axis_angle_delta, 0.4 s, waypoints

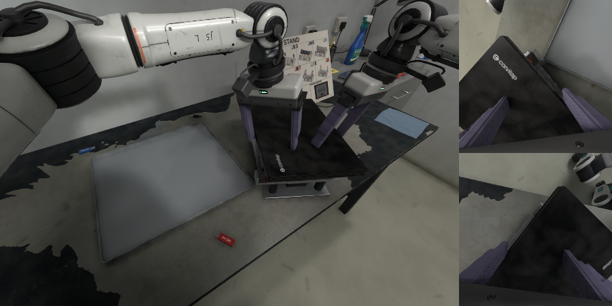R 581 -193 155, -2 22 -97, -67 72 18, 105. L 547 -41 155, 7 -20 -98, 33 93 -17, 104. Base. Head 8 44. Camera 152 12 480, 71 10 -70, 14 -99 0

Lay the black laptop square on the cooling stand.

right position: -0.8 2.6 -0.8; rotation: 0.72 -0.06 0.69 5.7; gripper: 10.0
left position: 0.0 -2.4 -0.7; rotation: -0.66 -0.25 -0.70 6.4; gripper: 9.9
base: 0.0 0.0 0.0
head: 0.1 0.0
